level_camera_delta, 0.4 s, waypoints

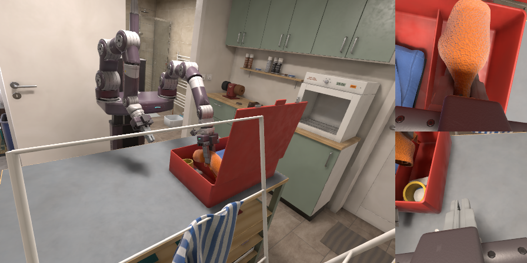R -169 432 877, 59 65 -48, -63 0 -77, 4. L 124 470 816, 24 92 -30, -79 0 -62, 23. Base. Camera 1462, 5 38 92, 99 -13 0

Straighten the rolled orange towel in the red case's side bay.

R500500500500500500503 L483525487500500500497 B500500500
